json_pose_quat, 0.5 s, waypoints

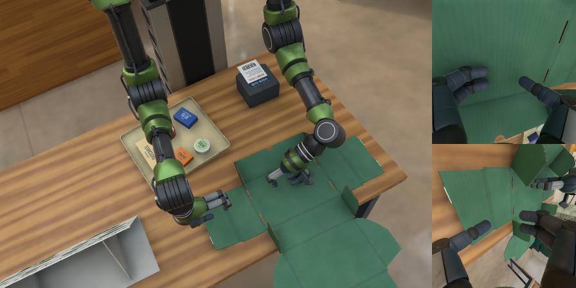R 507 -204 88, 4 66 -75, 4 75 66, 42, tips 0 -29 129, 12 31 131, -12 31 131. L 494 20 12, -2 -32 -95, -9 -94 32, 45, tips 0 32 130, 12 -31 131, -12 -30 131. Base. Camera 940 -319 1141, -51 17 -84, 46 88 -10
{"right": {"position": [0.507, -0.204, 0.088], "rotation": [0.010, 0.028, 0.934, 0.355], "gripper": 0.042, "thumb": [0.000, -0.029, 0.129], "index": [0.012, 0.031, 0.131], "middle": [-0.012, 0.031, 0.131]}, "left": {"position": [0.494, 0.020, 0.012], "rotation": [0.162, 0.986, -0.044, -0.003], "gripper": 0.045, "thumb": [0.000, 0.032, 0.130], "index": [0.012, -0.031, 0.131], "middle": [-0.012, -0.030, 0.131]}, "base": [0.000, 0.000, 0.000]}

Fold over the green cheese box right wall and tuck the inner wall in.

{"right": {"position": [0.506, -0.243, 0.064], "rotation": [0.009, 0.028, 0.933, 0.359], "gripper": 0.045, "thumb": [0.000, -0.031, 0.129]}, "left": {"position": [0.490, 0.019, 0.000], "rotation": [0.174, 0.984, -0.046, -0.009], "gripper": 0.054, "thumb": [0.000, 0.032, 0.129], "index": [0.012, -0.034, 0.135], "middle": [-0.012, -0.046, 0.135]}, "base": [0.000, 0.000, -0.001]}
